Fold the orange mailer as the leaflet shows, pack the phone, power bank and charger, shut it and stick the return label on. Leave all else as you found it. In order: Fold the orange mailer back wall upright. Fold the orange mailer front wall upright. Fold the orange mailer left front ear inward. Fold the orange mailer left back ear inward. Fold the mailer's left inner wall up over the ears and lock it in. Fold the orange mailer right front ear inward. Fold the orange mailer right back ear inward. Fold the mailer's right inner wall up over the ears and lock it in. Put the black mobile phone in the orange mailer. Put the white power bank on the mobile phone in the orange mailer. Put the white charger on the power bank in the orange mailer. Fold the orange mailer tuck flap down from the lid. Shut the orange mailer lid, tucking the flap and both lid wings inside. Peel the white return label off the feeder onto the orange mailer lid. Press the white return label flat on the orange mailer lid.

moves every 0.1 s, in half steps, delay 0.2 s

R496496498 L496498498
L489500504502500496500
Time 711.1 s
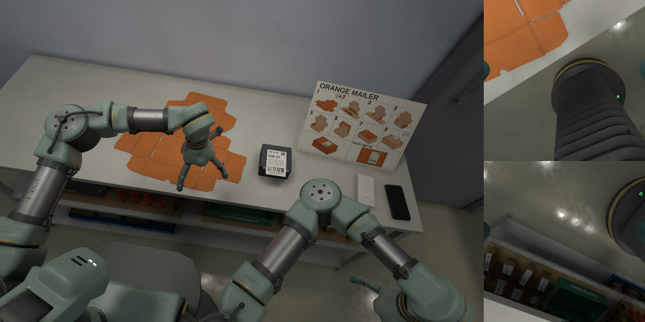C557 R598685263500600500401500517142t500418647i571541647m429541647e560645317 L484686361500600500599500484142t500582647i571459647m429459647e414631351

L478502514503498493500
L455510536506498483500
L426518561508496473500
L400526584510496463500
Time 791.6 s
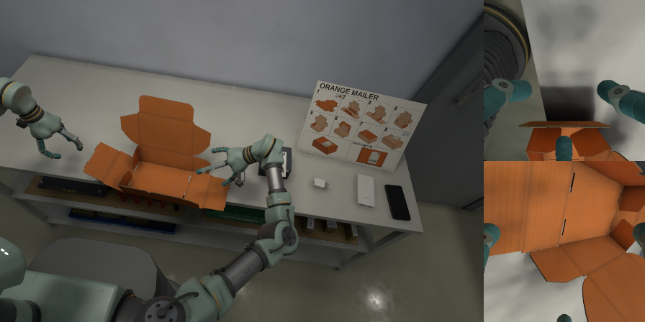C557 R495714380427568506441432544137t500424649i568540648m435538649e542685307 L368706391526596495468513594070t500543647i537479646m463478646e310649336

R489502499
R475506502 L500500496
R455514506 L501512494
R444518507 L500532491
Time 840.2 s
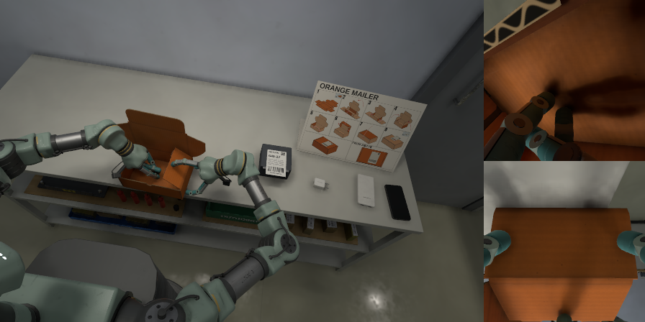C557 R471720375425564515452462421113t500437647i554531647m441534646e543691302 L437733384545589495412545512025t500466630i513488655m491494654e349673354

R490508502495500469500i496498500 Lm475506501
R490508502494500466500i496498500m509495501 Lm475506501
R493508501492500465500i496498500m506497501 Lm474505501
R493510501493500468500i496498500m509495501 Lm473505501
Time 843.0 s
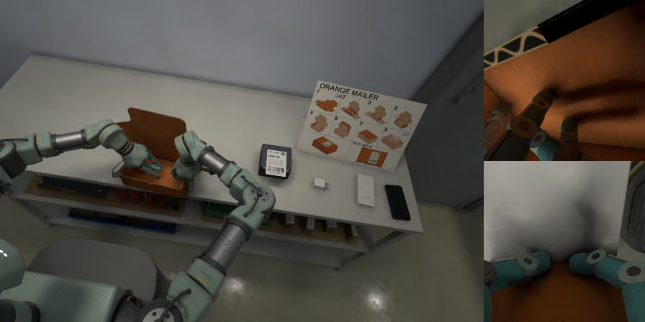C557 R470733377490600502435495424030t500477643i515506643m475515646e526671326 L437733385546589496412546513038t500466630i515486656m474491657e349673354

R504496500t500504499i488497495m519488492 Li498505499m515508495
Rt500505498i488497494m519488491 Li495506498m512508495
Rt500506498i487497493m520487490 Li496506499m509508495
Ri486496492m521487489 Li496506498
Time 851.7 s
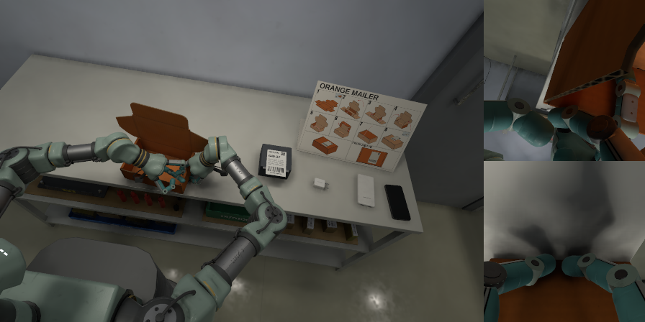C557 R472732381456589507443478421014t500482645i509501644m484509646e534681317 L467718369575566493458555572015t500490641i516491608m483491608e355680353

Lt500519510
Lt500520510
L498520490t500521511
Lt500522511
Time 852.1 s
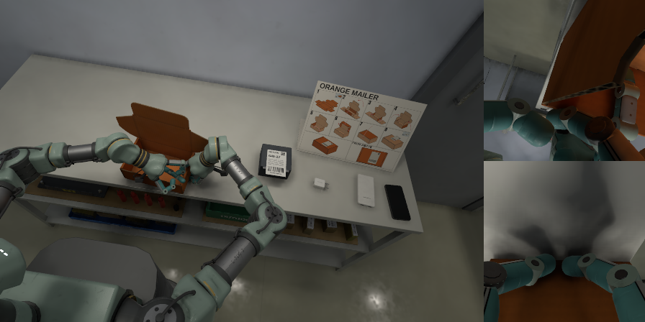C557 R472732381455589507443477421014t500482645i509501644m484509646e534681317 L467718369575566493458555572016t500490640i516491608m483491608e355681353

Lt500520510
R499496497 Lt500521511
Lt500524512
Lt500525512
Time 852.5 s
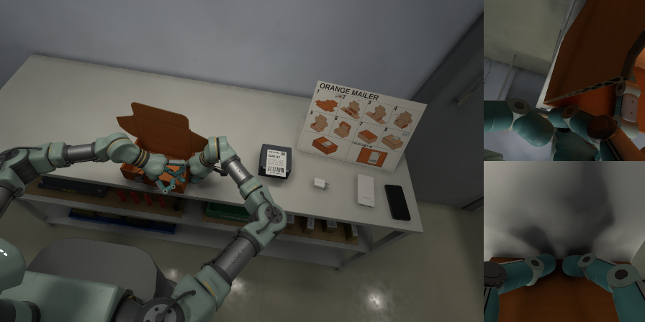C557 R472732381456589507443478421014t500482645i509502644m484509646e534681317 L467718369575566493458555572015t500492641i516491608m483491608e355681353

R498496499
Lt500526512
Lt500527512
Ri497502499m504498498 Lt500529512
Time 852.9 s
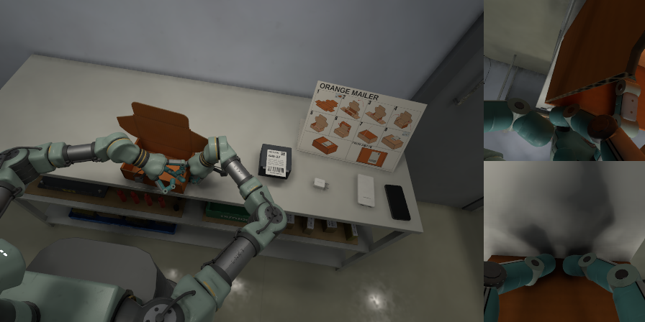C557 R472732381456589507443478421015t500482645i510502645m484508646e534681317 L467717369575566493458555572014t500493642i516491608m483491608e355680353

Rt500504499i492499497m509496496 L497514492t500530512
Rt500509496i487496493m515492492 L497498492t500531513
Rt500511495i483494490m518491490 L492484494t500532512
Rt500511494i483494489m519490488 L484470497t500530510
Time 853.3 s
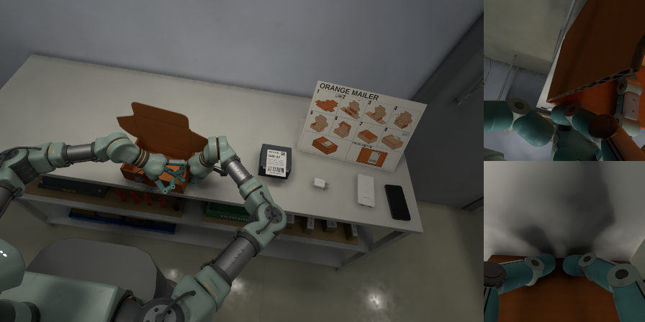C557 R472732381456589507443478421014t500482645i510502645m484508646e534681317 L467717369575566493458555572012t500495644i516491608m483491608e355680353

R499496497499500493500t500510494i483495489m522489486 L461462499t500526508
R497494492498500481500t500511494i483495488m526489484 L435456499
R494492489496500465500t500512494i484494488m529488482 L426458499t500515503
R492492490494500455500i487493490 L434462496t500499500
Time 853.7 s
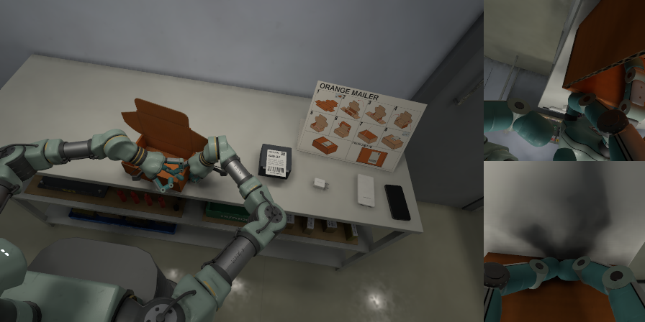C557 R472732382456590506443478421008t500487643i503499641m481506646e534680317 L465713368574567492458555572020t500517654i516491608m483491608e353677353

R493492501494496455500i486494489 L460464495t500484495
R500496515495492463500t500511494m527490484 L482462496t500479494e488476501
R507496536497486477500t500510495i486495490m525491485 L496456498t500482493e497468505
R510498555501480489500t500505497i491498494m519494490 L501456498t500486494
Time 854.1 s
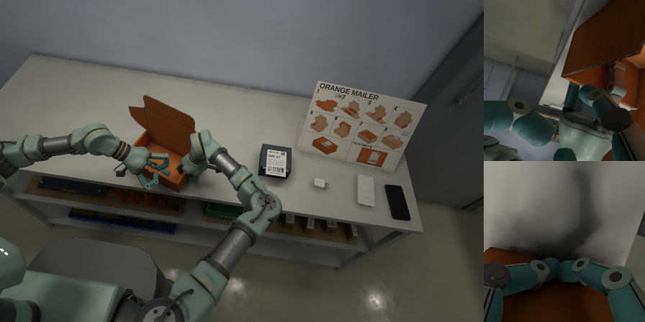C557 R471732381478597503439489421006t500488643i503498641m483504646e529673324 L454706367574567492458555572023t500522655i516491608m483491608e343673352

R511498558501480498500 L502468496
R508498550500482500500t500506496i489497493m520493489 L499482497
R505498531500488500500t500505497i490498494m518493490 L499492497
L499496497
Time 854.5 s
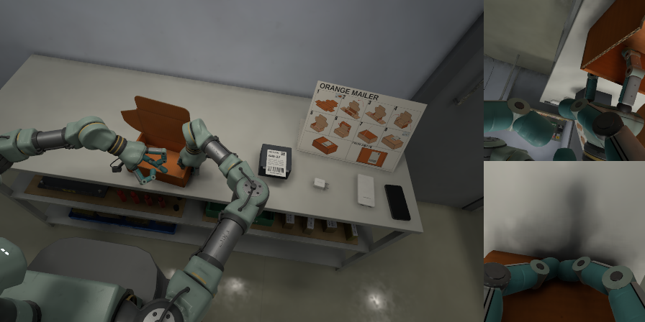C557 R473732389488599500447494416006t500487643i504499641m484505645e520668330 L454700368574567492457555572010t500501647i516491608m483491608e343668353

R501498503503498499500
hold
hold
L487498494505504503500
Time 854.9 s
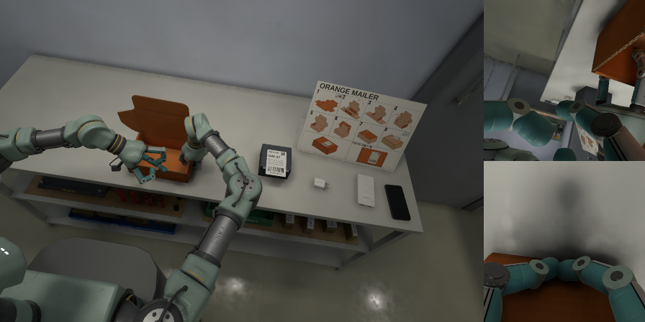C557 R474731393488599499451493413006t500487643i504498641m484505645e516667332 L453699368574567492458555572009t500500647i516491608m483491608e343668353

R499496497t500503499i494500497m514495493 L470498488511510505500
R499478493t500494502i508508503m503502498 L439498480524522511500
R498456490t500492503i514511505m498505501 L410498472532532517500
R498424486t500483503i523517505m488509501 L380496464543544522500
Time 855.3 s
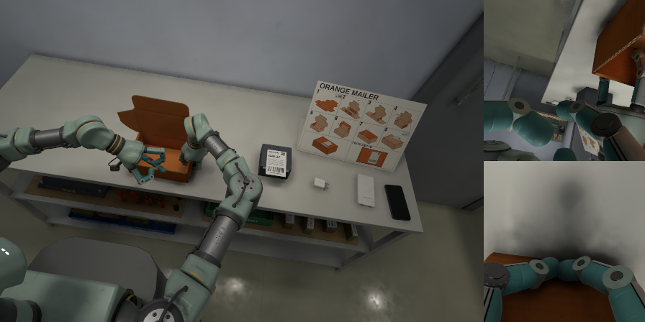C557 R474731393488599500451494413006t500487643i504498641m484505645e517667332 L452699367573568492458553574009t500500647i516491608m483491608e341667352

R497406483t500490503i513509504m493506502 L363496457547552526500
R499408484t500489501i512508501m490507501 L354498455548558529500
R500426485t500497500i504503500m496503500 L354498455546562530500
R514458484500506500500t500495500i506504500m495503500 L353498456541564530500
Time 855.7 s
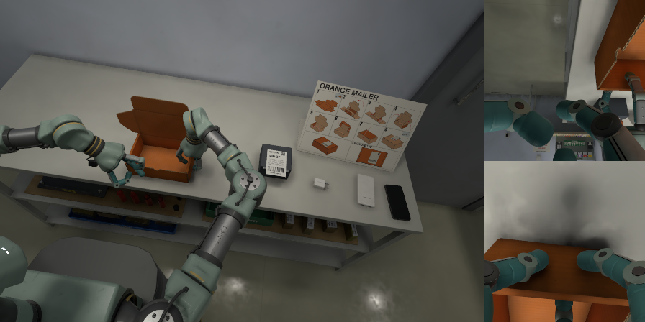C557 R473721392488599500451495413036t500473646i522512646m477513646e519661332 L433699362563578493473529592009t500500647i516491608m483491608e328660348

R533482480500512500500i503502500 L353498456539566531500
R572500467501526498500t500495500i505503500m496502500 L354498455533568533500
R605506454503538499500i503502500 L355498455531568532500e429454430
R637510442503550497500t500495500i505503500m495503500 L356498454527570532500e431464426
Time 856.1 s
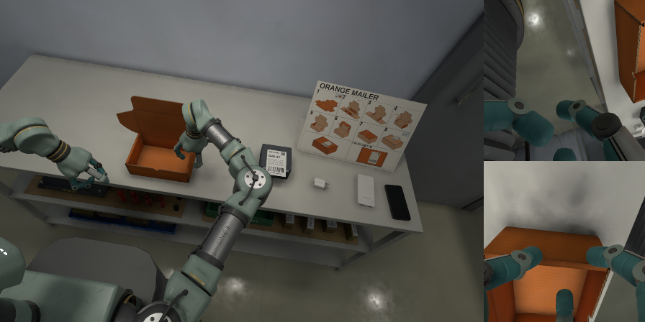C557 R475712389488599501448495414049t500467647i528516647m472516647e522656330 L406700354546589495507501600009t500500647i516491608m483491608e312651338

R653510436505556498500t500497500i503501500m497502500 L355498455524572533500e432472423
R659510437505558498500t500494500i505503500m495503500 L354498455522574534500e438480419
R660510439506558501500t500497500i503502500 L355500457517572534500
R661510442506558501500t500494500i505503500m494503500 L364500460512568532500
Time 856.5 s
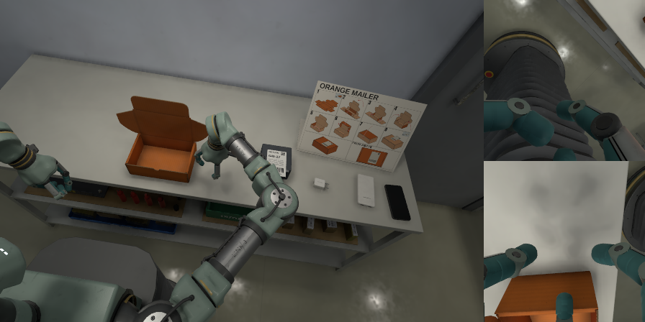C557 R496714381490599506428497431060t500462647i533519647m467519647e539658317 L380700347526596497548489587009t500500647i516491608m483491608e298644324

R665508444506558501500t500497500i503502500m497502500 L380500464509560528500
R665508448506560501500t500494500i506503500m494503500 L411498472505546522500
R667510449507560503500t500497500i503502500m497502500 L440498481503530517500
R665510453509560504500t500493500i506503500m494503500 L469498490500516509500
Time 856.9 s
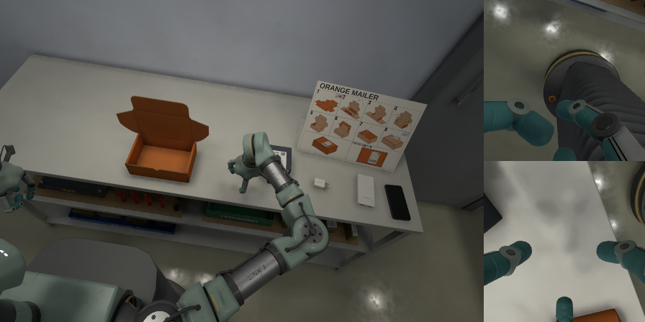C557 R525716371493599513408499461071t500456647i537522647m462522647e555660297 L356700339507600499581495559009t500500647i516491608m483491608e288644308

R667512453508558506500t500496500i503502500m497502500
R666512455508558506500t500493500i506503500m494503500
R665510457510558507500t500497500i504502500m497502500
R665510457510558507500t500494500i506504500m494503500
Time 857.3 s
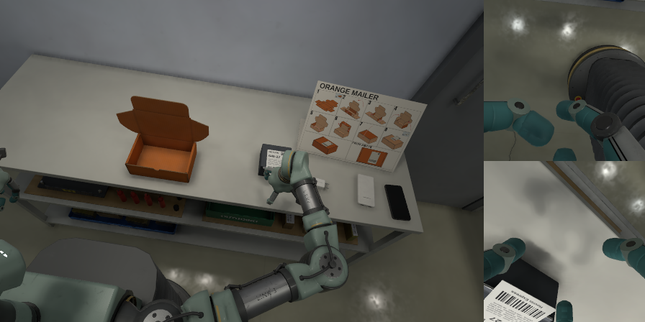C557 R554718363497598519400497496083t500450647i542525647m457525647e562662281 L348700337500600500588500547009t500500647i516491608m483491608e286645303

R664510459512556508500t500496500i504502500m496502500
R655510464511552509500t500494500i505503500m495503500
R641512466509548509500
R607508474508536506500t500497500i503502500m497502500
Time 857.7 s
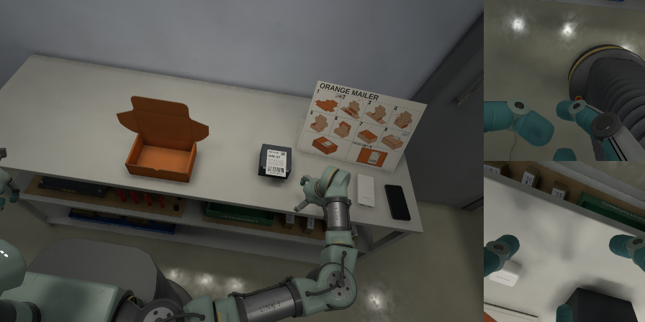C557 R584720356499597526405491530095t500444647i548528647m452528647e564662273 L348700337500600500588500547009t500500647i516491608m483491608e286645304

R572506482505526503500
R535500490
hold
hold
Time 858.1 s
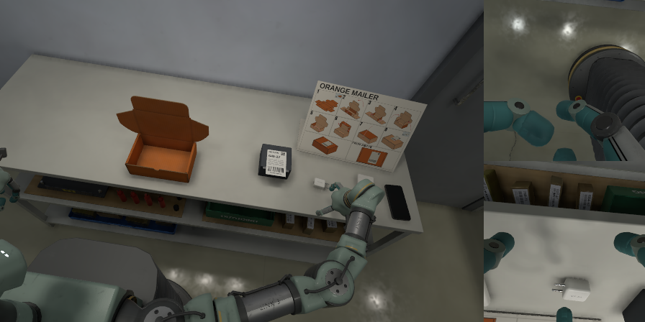C557 R605722351501595530416485552103t500440647i552530647m449530647e564664275 L348700337500600500588500547009t500500647i516491608m483491608e286645304

R498496499
hold
hold
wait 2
L496498498
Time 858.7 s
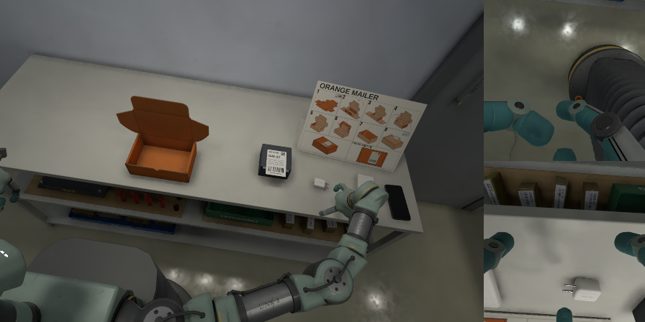C557 R607722351502595531417485553104t500440647i552530647m448530647e563664276 L348700337500600500588500547009t500500647i516491608m483491608e286645304

R496496498 L496500500
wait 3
Lt500501501i501500501m500500501
Lt500512504i503498511m497498511
Lt500536508i518490531m483490531
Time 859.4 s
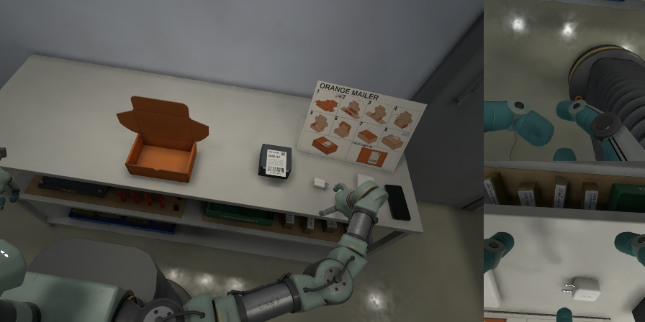C557 R607722351502595531417485553104t500440647i552530647m448530647e563664276 L347700337500600500588500547009t500500647i516491608m483491608e286645303

Lt500558505i540477537m460477537
Lt500562498i548472525m452472525
Lt500542494i534480508m466480508
Li515491500
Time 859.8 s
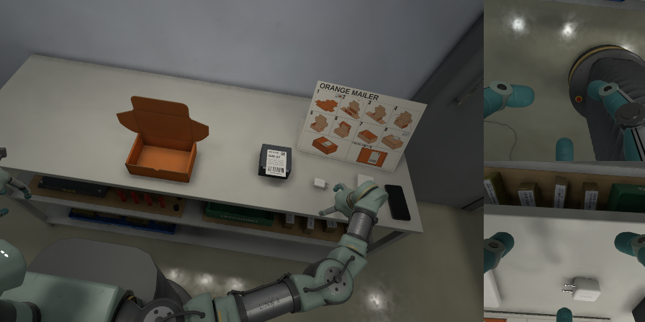C557 R607722351502595531417485553104t500440647i552530647m448530647e563664276 L347700337500600500588500547081t500546655i543475645m457475645e286645303

Lt500511495i508496498m493496498
Lt500507497i505497499
Lt500505498
B502494500
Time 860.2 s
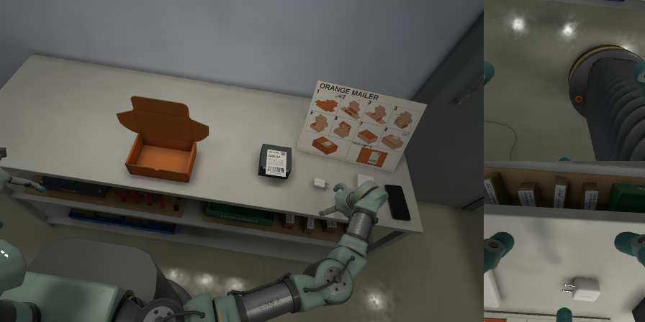C557 R607722351502595531417485553104t500440647i552530647m448530647e563664276 L347700337500600500588500547142t500579648i569460647m431460647e286645303

B506484500
B511472501
B516461501
B520451501
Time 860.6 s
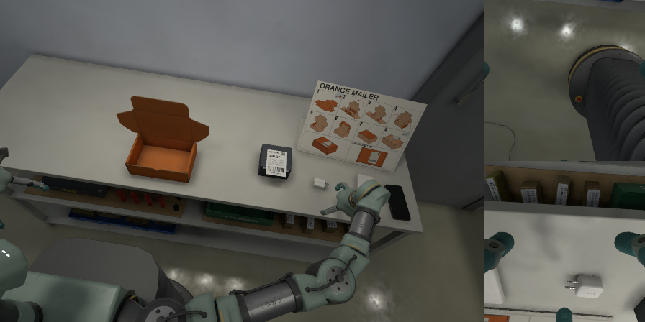C557 R609721351503595531417485553104t500440647i552530647m448530647e566664276 L350701338501600500588499547142t500582646i571459646m430460646e288645304

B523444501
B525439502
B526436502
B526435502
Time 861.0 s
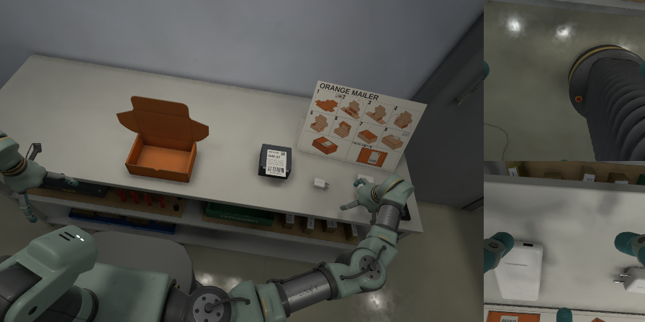C557 R631723358502595531417485553104t500440647i552530647m448530647e585664282 L372701344500600500588500547142t500583646i571459646m430460646e307645309

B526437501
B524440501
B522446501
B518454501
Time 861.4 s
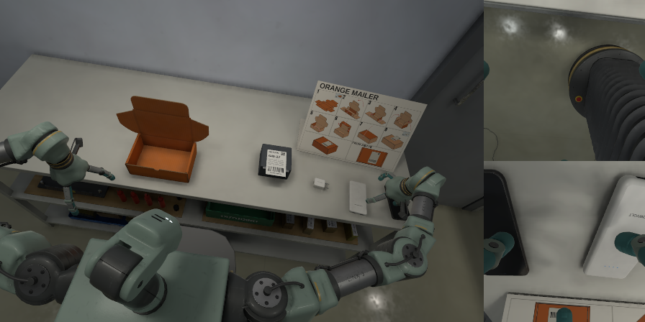C557 R658723366502595531416485553104t500440647i552530647m448530647e612664289 L399700350500600500588500548142t500583646i571459646m430460646e334645315

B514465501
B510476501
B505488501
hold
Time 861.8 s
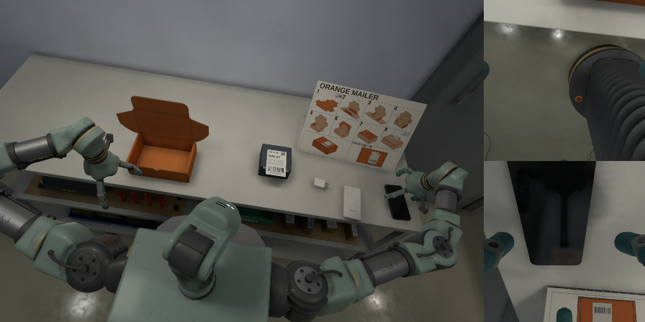C557 R676723371502595531416485552104t500440647i552530647m448530647e632664295 L417700355500600499588500548142t500583646i571459646m430460646e353645319

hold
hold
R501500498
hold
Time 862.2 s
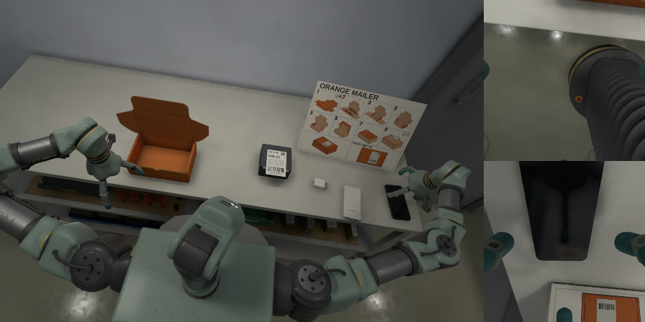C557 R677722372502595531416485552104t500440647i552530647m448530647e635664295 L417701355500600500588500548142t500583646i571459646m430460646e356645319

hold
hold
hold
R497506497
